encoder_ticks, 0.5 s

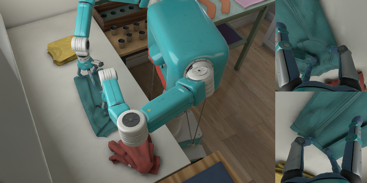R joints 101 40 -105 95 104 -63 56, 461 -120 805, -3 -1 -100, 97 22 -4, 37, tips 0 -25 123, 91 0 113, 0 26 123, -96 0 109. L joints 84 46 -81 117 -94 80 -65, 376 118 818, -2 -1 -100, -89 -45 2, 37, tips 0 25 123, 96 0 109, 0 -25 123, -96 0 108. Torso joints 356. Base. Camera 431 799 1799, -15 -59 -79, -97 24 1
3199,2499,857,3130,3231,1335,2688,37,0,-25,123,91,0,113,0,26,123,-96,0,109,3003,2567,1125,3375,980,2956,1305,37,0,25,123,96,0,109,0,-25,123,-96,0,108,356,0,0,2048

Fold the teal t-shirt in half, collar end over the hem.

3226,2520,855,3174,3263,1321,2697,37,0,-26,123,95,0,109,0,26,123,-96,0,108,3013,2571,1145,3411,1018,2964,1294,37,0,26,123,96,0,108,0,-25,123,-97,0,108,356,0,0,2048
